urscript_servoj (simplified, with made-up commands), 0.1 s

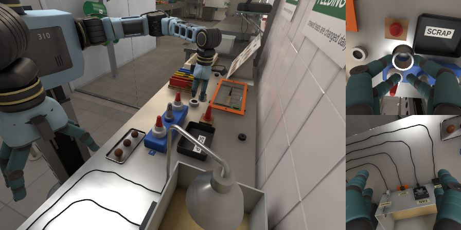R joints 104 34 -90 88 -79 98 144, 508 -140 244, 0 0 -100, 0 100 0, 112, tips 19 -66 131, 19 66 131, -19 66 131, -19 -66 131. L joints 102 64 -102 82 97 -90 130, 513 399 163, -1 -1 -100, 37 -93 1, 28, tips 19 21 131, 19 -23 132, -19 -12 129, -19 13 128. Torso joints 731. Camera 797 -175 515, -47 65 -60, 79 61 5
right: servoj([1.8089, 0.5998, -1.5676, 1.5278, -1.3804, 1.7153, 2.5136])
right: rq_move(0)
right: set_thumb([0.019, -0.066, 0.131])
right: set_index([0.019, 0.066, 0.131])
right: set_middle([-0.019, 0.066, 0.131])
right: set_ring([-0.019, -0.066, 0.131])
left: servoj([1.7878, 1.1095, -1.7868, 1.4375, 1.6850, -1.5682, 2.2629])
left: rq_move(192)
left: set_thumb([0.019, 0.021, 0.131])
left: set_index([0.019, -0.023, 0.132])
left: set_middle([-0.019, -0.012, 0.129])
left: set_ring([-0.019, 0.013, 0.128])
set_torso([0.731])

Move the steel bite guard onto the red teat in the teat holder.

right: servoj([1.8100, 0.5999, -1.5669, 1.5274, -1.3789, 1.7170, 2.5133])
left: servoj([1.7669, 1.0465, -1.8159, 1.2593, 1.6852, -1.5331, 2.1377])
left: rq_move(225)
left: set_thumb([0.019, 0.014, 0.129])
left: set_index([0.019, -0.011, 0.128])
